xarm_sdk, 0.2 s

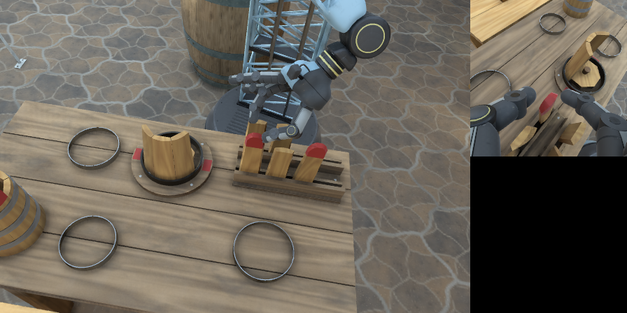R 675 136 1025, 52 -48 -70, -60 -79 9, 34, tips 0 -30 176, 30 124 157, 0 27 178, -30 122 160. Base. Camera 1201 246 1630, -56 -18 -81, -39 92 7
arm.set_servo_cartesian([675.0, 135.6, 1025.1, 172.5, -44.8, -32.0])
arm.set_gripper_position(188)
arm.move_thumb(0.0, -29.7, 175.5)
arm.move_index(30.3, 124.5, 156.8)
arm.move_middle(0.0, 27.3, 177.8)
arm.move_ring(-30.3, 121.6, 159.8)
base.move(0.0, 0.0, 0.0)

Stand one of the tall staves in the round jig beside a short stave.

arm.set_servo_cartesian([664.5, 178.1, 1024.6, 172.5, -44.8, -47.5])
arm.set_gripper_position(189)
arm.move_thumb(0.0, -29.9, 175.5)
arm.move_middle(0.0, 27.2, 177.8)
arm.move_ring(-30.3, 125.3, 156.1)
base.move(-0.2, 0.0, 0.0)
